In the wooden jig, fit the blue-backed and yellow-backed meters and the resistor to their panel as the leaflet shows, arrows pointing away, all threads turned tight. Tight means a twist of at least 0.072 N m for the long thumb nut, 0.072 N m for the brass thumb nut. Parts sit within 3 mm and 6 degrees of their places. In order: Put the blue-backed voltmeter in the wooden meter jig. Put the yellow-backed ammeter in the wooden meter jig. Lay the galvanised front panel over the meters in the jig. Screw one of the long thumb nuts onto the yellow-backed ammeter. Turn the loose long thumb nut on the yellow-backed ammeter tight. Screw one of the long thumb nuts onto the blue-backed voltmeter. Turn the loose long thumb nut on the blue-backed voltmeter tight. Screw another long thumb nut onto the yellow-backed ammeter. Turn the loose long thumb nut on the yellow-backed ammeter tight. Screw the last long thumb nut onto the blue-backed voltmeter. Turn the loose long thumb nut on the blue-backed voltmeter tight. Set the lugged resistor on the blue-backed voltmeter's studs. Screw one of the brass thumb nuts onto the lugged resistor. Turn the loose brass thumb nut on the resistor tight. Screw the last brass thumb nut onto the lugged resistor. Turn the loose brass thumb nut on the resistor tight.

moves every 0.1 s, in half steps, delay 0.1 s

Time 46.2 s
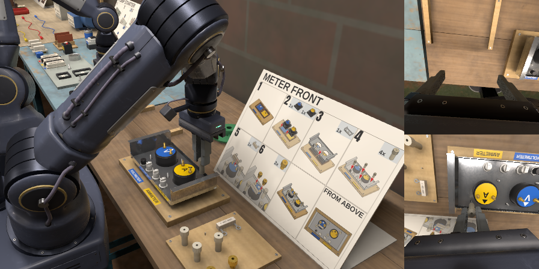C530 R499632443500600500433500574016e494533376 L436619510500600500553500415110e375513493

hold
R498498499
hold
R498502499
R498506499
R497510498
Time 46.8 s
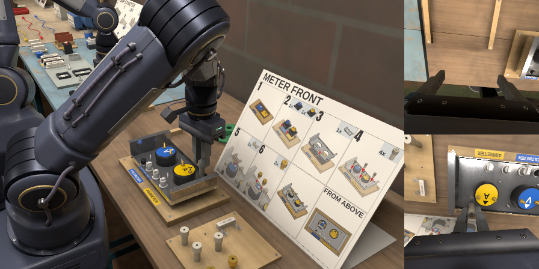C530 R499632443500600500433500574016e494533376 L436619510500600500553500415110e375513493

R496510499
R497510501
R498508499
R498508499
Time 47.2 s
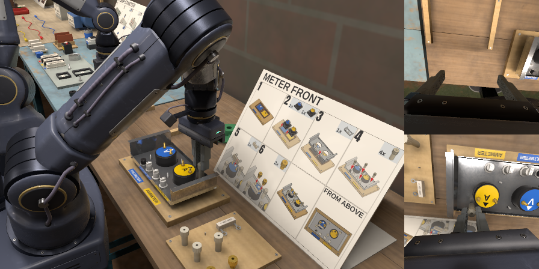C530 R499635443500600500433500574016e495534377 L436619510500600500553500415110e375513493

R498510499
R498510499
R498508499
R498498499
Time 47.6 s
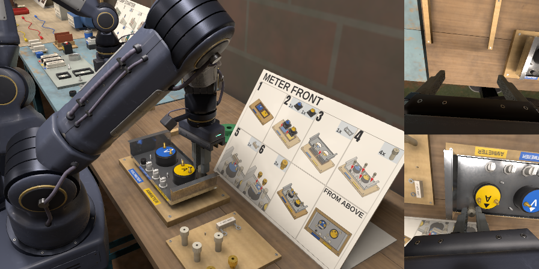C530 R499637443500600500433500574016e496535378 L436619510500600500553500415110e375513493

hold
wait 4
R498498499500506500500
R498500499500544500500
R498500499500588500500
